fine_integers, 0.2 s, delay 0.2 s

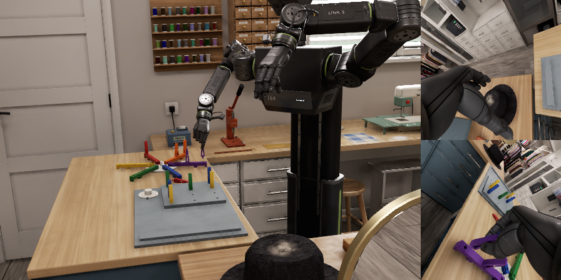R 166 -371 86, 20 -6 -98, 78 62 12, 2, tips 13 28 104, 13 48 105, 6 38 53, -8 35 47, -18 35 43. L 538 184 395, 0 0 -100, -100 0 0, 81, tips 13 10 103, 18 -89 104, 3 -90 105, -11 -90 102, -24 -88 86. Base. Camera 1495 783 557, -74 -62 -24, -63 77 -4
16582,-37091,8619,12851,26310,463,214,1252,2840,10430,1335,4803,10533,585,3824,5282,-816,3538,4747,-1829,3501,4272,53789,18364,39515,22210,-22206,-19,8060,1264,1035,10330,1774,-8904,10425,333,-8953,10525,-1054,-9012,10210,-2366,-8787,8574,0,0,0

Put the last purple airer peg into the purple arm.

16592,-36928,6982,13262,26058,163,0,1341,3937,10081,1509,3609,10091,583,3822,5267,-823,3550,4740,-1801,3505,4259,53792,18332,39517,22205,-22201,-29,8060,1263,1035,10330,1774,-8904,10425,333,-8953,10525,-1054,-9011,10210,-2366,-8787,8574,6,0,-2
